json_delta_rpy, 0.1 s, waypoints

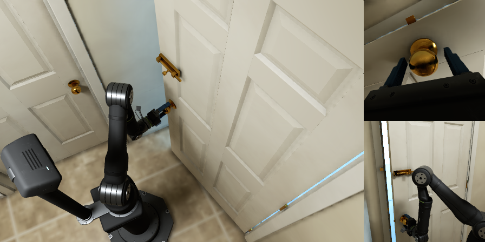R 418 349 876, 97 26 0, 4 -12 99, 82. Camera 162 -429 2425, 17 39 -90, 91 -42 -1

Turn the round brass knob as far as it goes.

{"arm": {"position": {"x": -0.3, "y": 0.1, "z": 0.0}, "rotation": {"roll": -0.4, "pitch": 0.0, "yaw": 0.0}, "grip": 0.76}}
